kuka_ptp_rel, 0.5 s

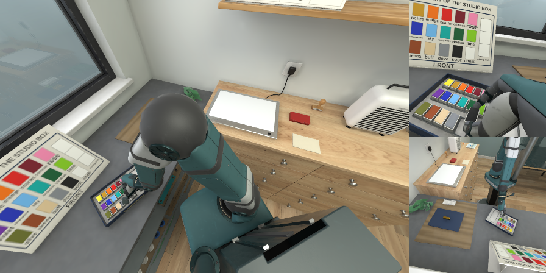R joints -57 22 140 -30 45, 286 414 56, -20 48 -85, 92 38 1, 14, tips 15 27 124, 16 67 126, 6 45 65. Torso joints 568. Base. Camera 8 146 710, 54 -22 -81, -37 -93 0

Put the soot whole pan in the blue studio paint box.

PTP_REL {A1 -1.14, A2 2.62, A3 -0.90, A4 -1.51, A5 0.20}
GRIP(0.3)
SET_thumb({thumb_x 0.7, thumb_y -2.6, thumb_z 1.5})
SET_index({index_x -0.7, index_y 2.5, index_z 0.4})
SET_middle({middle_x 0.0, middle_y -0.8, middle_z 1.4})
